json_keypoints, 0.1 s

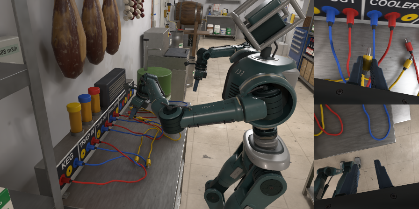R 290 -376 140, 14 1 -99, 0 -100 -1, 32. L 573 -13 104, 40 -7 -91, -17 -98 0, 16. Base. Camera 273 1003 647, 16 -90 -42, -98 -19 3
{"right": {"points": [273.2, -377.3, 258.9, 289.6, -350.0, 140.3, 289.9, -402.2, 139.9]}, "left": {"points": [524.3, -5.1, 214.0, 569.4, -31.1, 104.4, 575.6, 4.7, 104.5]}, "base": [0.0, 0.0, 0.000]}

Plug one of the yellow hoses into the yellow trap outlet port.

{"right": {"points": [272.8, -377.4, 258.7, 289.2, -350.1, 140.1, 289.5, -402.4, 139.7]}, "left": {"points": [523.8, 43.8, 215.0, 570.9, 29.4, 105.1, 573.0, 49.5, 105.2]}}
